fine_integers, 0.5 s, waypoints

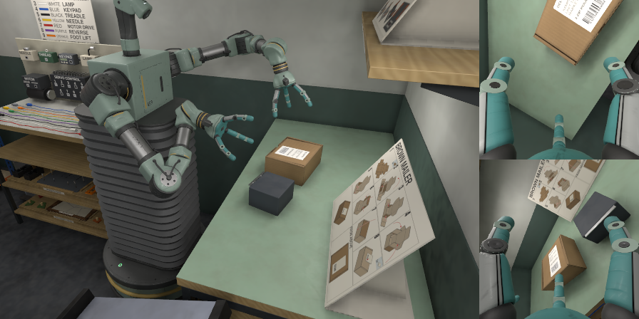R 505 -86 179, 97 -13 -23, -22 3 -97, 142, tips 0 -82 147, 71 41 146, -71 41 147. L 609 217 204, 36 -10 -93, -63 -75 -17, 142, tips 0 82 146, 71 -41 147, -71 -41 147. Base. Camera 803 -1009 645, -28 82 -49, 94 33 1
50463,-8640,17895,-12947,14857,-11790,14210,0,-8244,14674,7141,4127,14642,-7112,4115,14656,60850,21701,20414,-28458,10861,-5931,14210,0,8196,14635,7104,-4098,14675,-7116,-4100,14661,0,0,0

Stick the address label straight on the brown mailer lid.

50477,-8636,17888,-12942,14869,-11783,14210,0,-8219,14648,7137,4113,14650,-7138,4095,14658,60314,25293,21877,-28460,10851,-5876,14210,0,8223,14723,7150,-4079,14678,-7103,-4105,14668,-18,8,4
